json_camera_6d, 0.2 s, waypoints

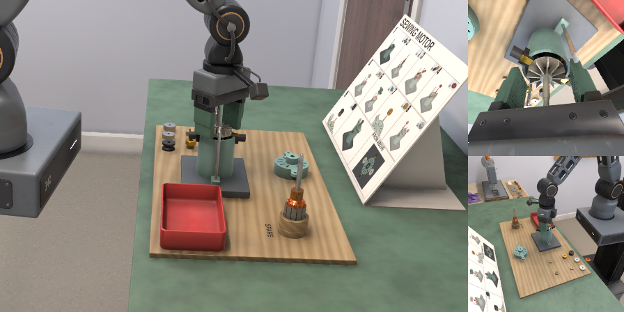R -28 -55 1391, -8 92 39, -65 24 -72, 62. Base. Camera 1409, 8 -92 -39
{"arm": {"position": [-0.028, -0.055, 1.391], "rotation": [0.754, 0.312, -0.578, -0.652, 0.245, -0.718], "gripper": 0.062}, "base": [0.000, 0.000, 0.000]}

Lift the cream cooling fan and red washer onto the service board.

{"arm": {"position": [-0.028, -0.055, 1.391], "rotation": [0.754, 0.312, -0.578, -0.652, 0.245, -0.718], "gripper": 0.043}, "base": [0.000, 0.000, 0.000]}
